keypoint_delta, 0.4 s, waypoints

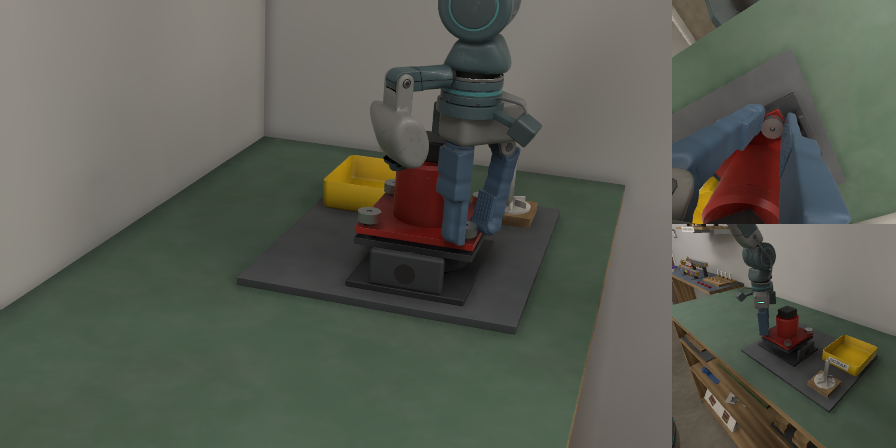R 149 401 1035, -1 100 0, -88 -1 -48, 25. Camera 488, 1 36 93, 100 -4 0

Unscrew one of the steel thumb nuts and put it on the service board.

R512499498476500530529501466
